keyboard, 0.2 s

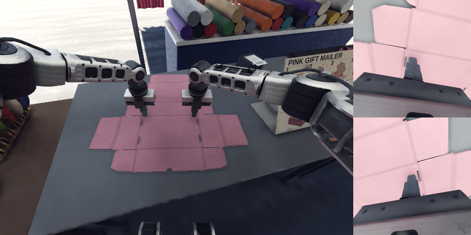R 77 470 415, 0 100 0, 100 0 -1, 0. L -142 471 418, 0 100 0, 100 0 -1, 0. Base. Head 0 50. Camera 512, 0 77 64, 100 0 0

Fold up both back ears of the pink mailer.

R> d36 r5 w17 q1 L> a36 r5 w18 e1
